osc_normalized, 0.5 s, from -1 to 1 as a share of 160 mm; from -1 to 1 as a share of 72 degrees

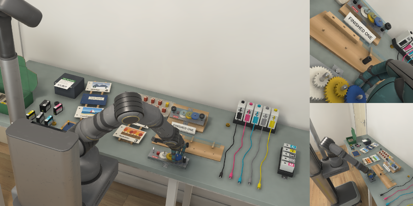R 353 -295 34, 0 0 -100, 97 -24 0, 40, tips 13 13 105, 21 65 106, 5 65 106. Base. Camera -894 -551 1166, 79 24 -56, 33 -94 7

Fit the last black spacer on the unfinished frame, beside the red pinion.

[0.089, -0.010, 0.155, 0.000, 0.000, 0.000, 0.11, -0.001, 0.035, 0.000, -0.004, -0.026, 0.000, 0.001, -0.025, -0.001, 0.000, 0.000, 0.000]
